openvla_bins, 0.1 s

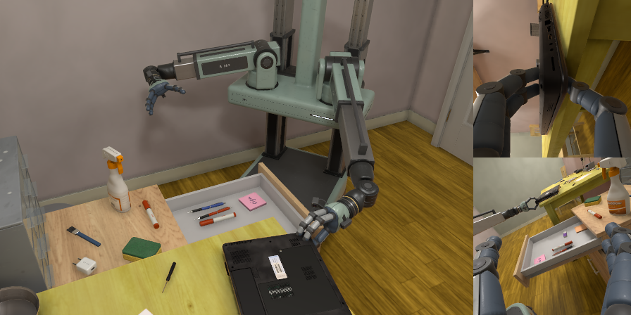R -273 -219 1597, 38 57 -73, -86 50 -6, 126, tips 0 -75 146, 12 74 147, -12 74 147. L 172 208 1047, -78 43 -46, 8 79 61, 25, tips 0 21 145, 12 -21 146, -12 -21 146. Camera 1000, 1 -84 -55

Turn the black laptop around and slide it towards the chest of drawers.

128 128 128 128 128 128 255 128 128 128 128 128 128 128 128 128 127 126 132 128 129 128 20 128 128 128 128 128 128 128 128 128
